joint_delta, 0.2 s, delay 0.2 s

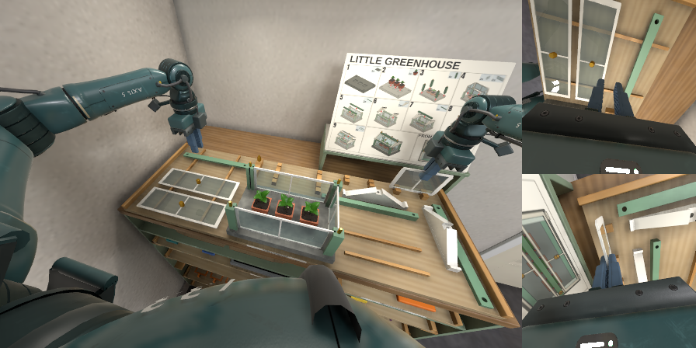R joints 95 33 -109 46 -76 79 -79, 623 -348 102, 4 0 -100, -100 1 -4, 2. L joints 92 56 -90 84 -89 93 -62, 514 350 147, 0 0 -100, 100 -1 0, 18. Torso joints 409. Base. Camera 109 22 490, 69 20 -70, 27 -96 0

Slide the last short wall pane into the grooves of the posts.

R573509483584517541514498 L499500500500500499500500 B500500500
